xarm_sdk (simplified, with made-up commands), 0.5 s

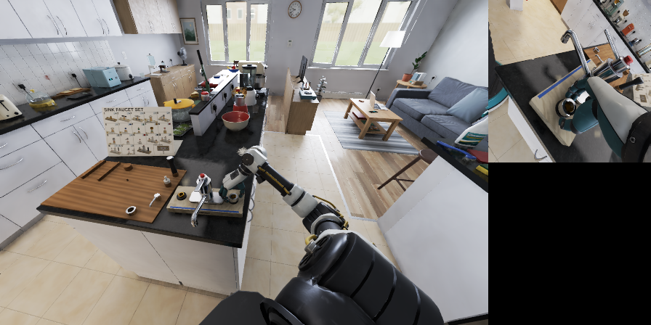R 433 -340 55, 0 -1 -100, 44 90 -1, 47, tips 15 16 124, 24 77 125, 6 78 125, -10 40 66, -21 40 59. Base. Head -42 38. Camera 57 -63 624, 58 -52 -63, -67 -74 0
arm.set_servo_cartesian([432.6, -340.2, 54.5, -179.4, 0.1, 153.9])
arm.set_gripper_position(413)
arm.move_thumb(14.9, 15.9, 124.2)
arm.move_index(24.0, 77.4, 125.3)
arm.move_middle(6.1, 77.6, 124.9)
arm.move_ring(-10.3, 40.3, 65.7)
arm.move_little(-21.2, 39.8, 58.9)
base.move(0.0, 0.0, 0.0)
head.move(-42.0, 38.4)

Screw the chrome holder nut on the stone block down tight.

arm.set_servo_cartesian([433.4, -337.8, 55.6, -180.0, 0.1, 181.5])
arm.set_gripper_position(415)
arm.move_thumb(15.0, 15.8, 124.3)
arm.move_index(24.0, 78.3, 125.2)
arm.move_middle(6.1, 78.4, 124.9)
arm.move_ring(-10.4, 39.9, 65.6)
arm.move_little(-21.4, 38.8, 59.8)
base.move(0.0, -0.1, 0.0)
